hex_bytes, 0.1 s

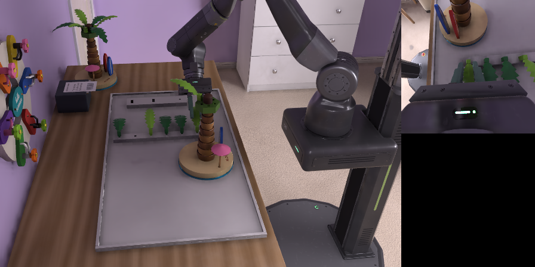R 1 764 1210, 8 76 -65, -99 0 -13, 22. Base. Camera 838, 1 57 82, 100 -2 0

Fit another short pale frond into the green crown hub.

800800800800800800CD3800800800
